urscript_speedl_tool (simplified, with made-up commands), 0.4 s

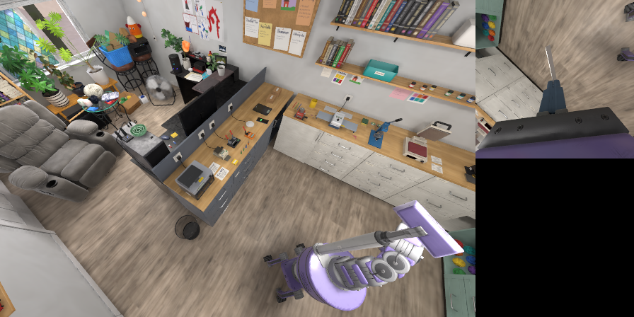R 1093 1350 105, 42 90 13, -86 44 -25, 0. Base. Camera 1501, 0 83 56, 100 0 0

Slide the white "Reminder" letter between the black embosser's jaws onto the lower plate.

speedl(in_tool([0.000, 0.000, 0.000, 0.00, 0.00, 0.00]), a=5)
rq_move(255)
set_base([0.075, 0.010, 0.036])
